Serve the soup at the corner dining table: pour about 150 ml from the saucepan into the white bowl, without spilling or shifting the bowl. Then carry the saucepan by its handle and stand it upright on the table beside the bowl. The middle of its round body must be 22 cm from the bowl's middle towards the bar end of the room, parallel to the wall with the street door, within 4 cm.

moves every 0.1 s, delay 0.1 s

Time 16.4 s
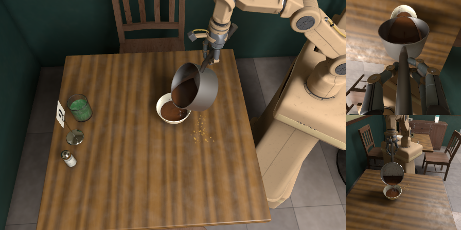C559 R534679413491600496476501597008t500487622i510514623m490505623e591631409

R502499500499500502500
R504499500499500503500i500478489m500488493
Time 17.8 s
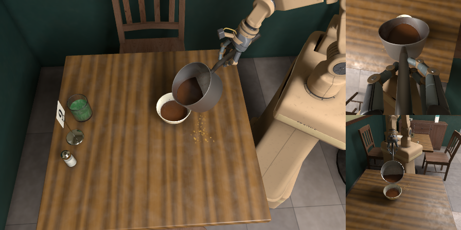C559 R548686416459590489476501597008t500487622i510514623m490505623e619614408

R506505502499500505500
R502501500500500503500
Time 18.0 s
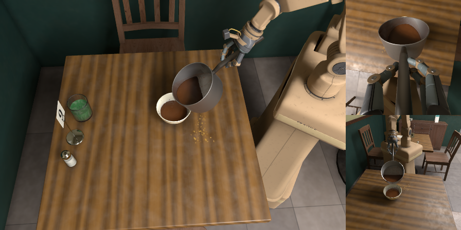C559 R550688417455588488476501597008t500487622i510514623m490505623e621613409

hold
hold
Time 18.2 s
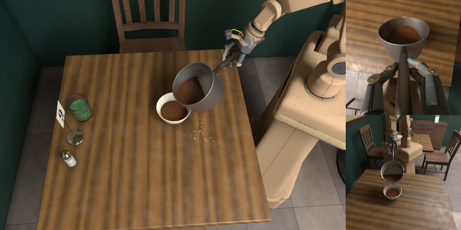C559 R550688417454588488476500597008t500487622i510514623m490505623e621613408

hold
hold
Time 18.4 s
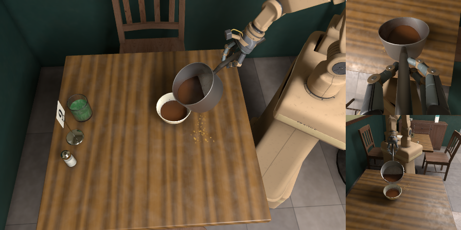C559 R550688417454588488476500597008t500487622i510514623m490505623e621613408

hold
hold
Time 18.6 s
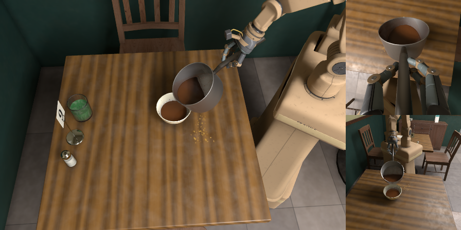C559 R550688417454588488476500597008t500487622i510514623m490505623e621613408

hold
hold
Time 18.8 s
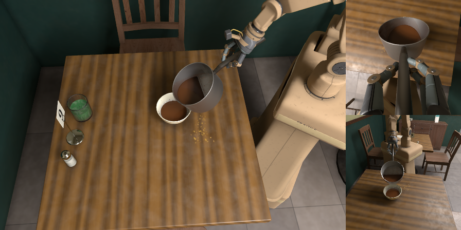C559 R550688417454588488476500597008t500487622i510514623m490505623e621613408

R499499500499500502500
R500499499
